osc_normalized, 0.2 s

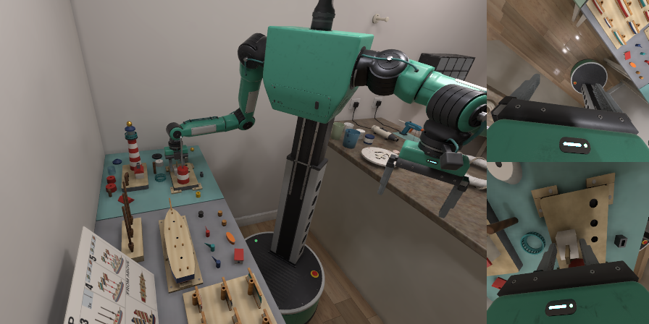R 263 -541 53, 0 -1 -100, -83 56 0, 47. L 443 421 451, 0 0 -100, 0 -100 0, 110. Base. Camera 1039 357 782, -73 -47 -50, -57 82 7

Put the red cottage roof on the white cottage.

[0.003, 0.001, 0.170, -0.001, 0.000, 0.007, 0.15, 0.000, 0.000, 0.000, 0.000, 0.000, 0.000, -1.00, 0.000, 0.000, 0.000]
